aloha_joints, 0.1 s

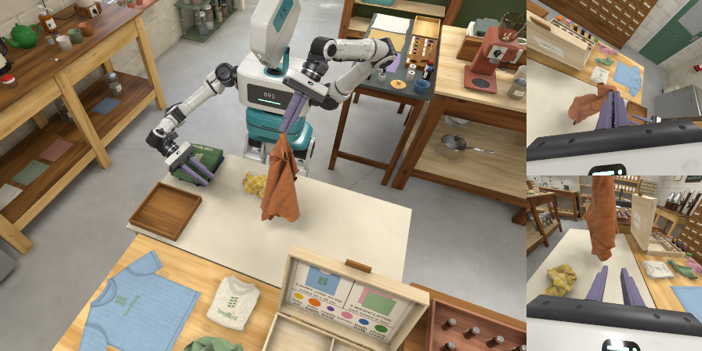R joints 49 40 -28 88 -73 74 -52, 551 -113 1022, 18 90 -40, 98 -19 0, 30. L joints 170 32 -133 88 -47 64 69, 514 171 1337, 68 -22 -70, 28 -81 52, 3. Torso joints 327. Base. Camera 1251 363 2018, -61 -21 -76, -33 94 0
[2.961, 0.562, -2.325, 1.528, -0.821, 1.124, 1.201, 0.02, 0.848, 0.698, -0.494, 1.532, -1.266, 1.289, -0.900, 0.23, 0.327, 0.000, 0.000, 0.000]

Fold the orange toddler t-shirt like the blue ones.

[2.963, 0.594, -2.289, 1.657, -0.993, 1.093, 1.349, 0.03, 0.796, 0.765, -0.482, 1.592, -1.282, 1.275, -0.878, 0.23, 0.327, 0.000, 0.000, 0.000]
